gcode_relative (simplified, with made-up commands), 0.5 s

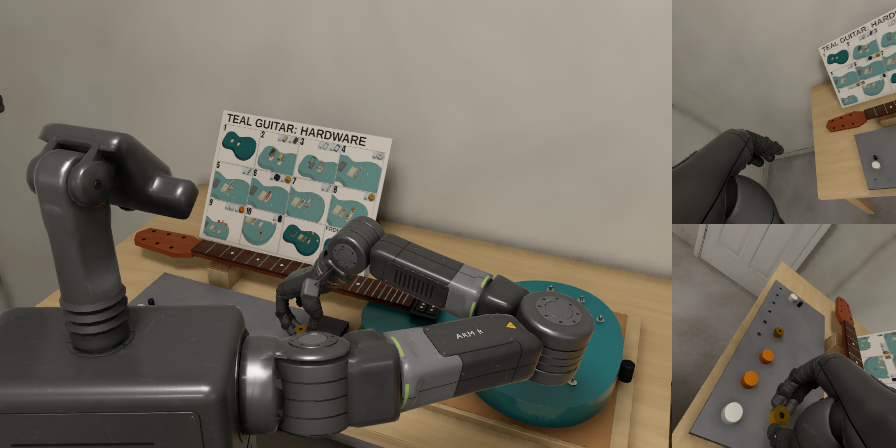R 375 -183 75, 0 -1 -100, 53 85 -1, 15, tips 15 33 124, 23 62 125, 6 63 125, -10 42 56, -22 41 51. L 389 269 460, 1 -1 -100, -100 0 -1, 96, tips 15 12 123, 21 -106 124, 4 -106 125, -13 -107 122, -28 -104 102. Base. Camera -529 -263 817, 86 2 -51, 1 -100 -2

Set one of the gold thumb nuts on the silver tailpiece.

T1 G91 G1 X-8.5 Y-96.1 Z29.9 A0.5 B-0.4 C0.9 S0.0
T1 M100 (thumb) -0.6 1.1 -1.0
T1 M100 (middle) -0.5 -1.1 -0.2
T1 M100 (ring) 0.2 1.7 -1.4
T2 G91 G1 X-0.5 Y-0.5 Z0.3
